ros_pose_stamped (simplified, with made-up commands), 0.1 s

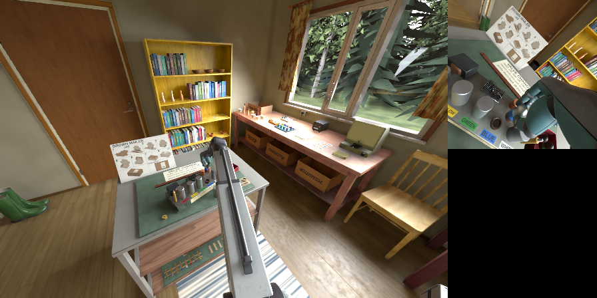R 711 -293 205, 0 0 -100, 100 9 0, 17, tips 15 31 122, 24 62 123, 6 64 122, -8 29 64, -17 31 56. Base. Camera 24 113 797, 67 -54 -51, -63 -78 0
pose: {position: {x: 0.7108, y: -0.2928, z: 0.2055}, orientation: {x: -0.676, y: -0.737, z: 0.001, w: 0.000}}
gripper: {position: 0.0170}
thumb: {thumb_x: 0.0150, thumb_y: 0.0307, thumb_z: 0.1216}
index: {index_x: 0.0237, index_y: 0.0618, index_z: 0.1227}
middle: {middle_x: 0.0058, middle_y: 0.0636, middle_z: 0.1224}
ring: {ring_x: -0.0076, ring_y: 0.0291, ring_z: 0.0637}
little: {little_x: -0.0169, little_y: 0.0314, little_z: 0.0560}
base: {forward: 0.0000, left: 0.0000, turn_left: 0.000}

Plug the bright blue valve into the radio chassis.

pose: {position: {x: 0.7106, y: -0.2923, z: 0.1931}, orientation: {x: -0.676, y: -0.737, z: 0.001, w: 0.000}}
gripper: {position: 0.0018}
thumb: {thumb_x: 0.0160, thumb_y: 0.0412, thumb_z: 0.1184}
index: {index_x: 0.0227, index_y: 0.0560, index_z: 0.1217}
middle: {middle_x: 0.0057, middle_y: 0.0595, middle_z: 0.1212}
ring: {ring_x: -0.0078, ring_y: 0.0293, ring_z: 0.0623}
little: {little_x: -0.0164, little_y: 0.0314, little_z: 0.0567}
base: {forward: 0.0001, left: 0.0000, turn_left: 0.000}
